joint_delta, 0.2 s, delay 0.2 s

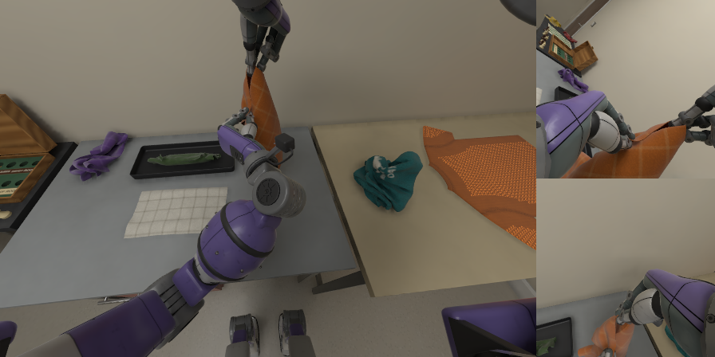R joints 134 20 -93 98 75 -96 121, 536 -11 1172, 13 23 -96, 76 -65 -6, 0, tips 17 43 126, 24 50 126, 6 48 127, -10 43 55. L joints 38 1 -52 119 -67 -86 141, 500 14 1091, 97 -25 -6, -26 -97 0, 0, tips 12 -41 124, 22 -47 125, 6 -50 127, -10 -43 55. Torso joints 464. Base. Head -5 55. Camera 143 -6 1340, 57 -5 -82, -9 -100 0

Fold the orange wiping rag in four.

R500500500500500500500501t498494500i500505500m500511500r500498507 L500501500501500500500500t507470486i497513494m499517490r500501501
